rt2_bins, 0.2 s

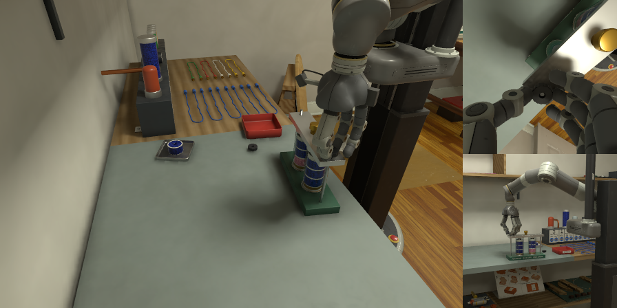R 442 424 190, 0 0 -100, -82 -57 0, 26, tips 0 -22 174, 30 21 177, 0 27 178, -30 22 177. Base. Camera 781 907 548, -19 -81 -56, -97 23 -1

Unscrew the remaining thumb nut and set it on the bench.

0 127 129 127 128 128 214 237 128 129 127 128 127 127 128 126 128 128 126 127 128 128 128
